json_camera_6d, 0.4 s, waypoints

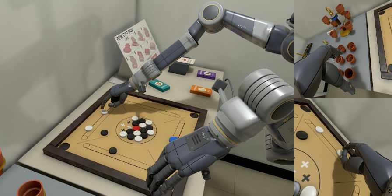R -134 45 985, -20 82 53, -98 -18 -9, 0, tips 33 78 95, 29 110 121, 5 41 64, -10 37 59, -22 37 54. L 68 167 461, -4 84 54, 99 -4 15, 96, tips 15 12 123, 21 -106 124, 4 -106 125, -13 -107 122, -28 -104 102. Base. Camera 614, 5 -84 -54
{"right": {"position": [-0.134, 0.045, 0.985], "rotation": [-0.024, 0.540, -0.841, -0.979, -0.181, -0.089], "gripper": 0.000, "thumb": [0.033, 0.078, 0.095], "index": [0.029, 0.110, 0.121], "middle": [0.005, 0.041, 0.064], "ring": [-0.010, 0.037, 0.059], "little": [-0.022, 0.037, 0.054]}, "left": {"position": [0.068, 0.167, 0.461], "rotation": [-0.147, -0.542, 0.827, 0.988, -0.042, 0.147], "gripper": 0.096, "thumb": [0.015, 0.012, 0.123], "index": [0.021, -0.106, 0.124], "middle": [0.004, -0.106, 0.125], "ring": [-0.013, -0.107, 0.122], "little": [-0.028, -0.104, 0.102]}, "base": [0.000, 0.000, 0.000]}

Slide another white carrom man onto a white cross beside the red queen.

{"right": {"position": [-0.132, 0.045, 0.984], "rotation": [-0.025, 0.540, -0.842, -0.979, -0.182, -0.088], "gripper": 0.000, "thumb": [0.033, 0.079, 0.094], "index": [0.029, 0.110, 0.121], "middle": [0.005, 0.040, 0.065], "ring": [-0.010, 0.037, 0.059], "little": [-0.022, 0.038, 0.055]}, "left": {"position": [0.068, 0.167, 0.461], "rotation": [-0.147, -0.543, 0.827, 0.988, -0.041, 0.148], "gripper": 0.096, "thumb": [0.015, 0.012, 0.123], "index": [0.021, -0.106, 0.124], "middle": [0.004, -0.106, 0.125], "ring": [-0.013, -0.107, 0.122], "little": [-0.028, -0.104, 0.102]}, "base": [0.000, 0.000, 0.000]}
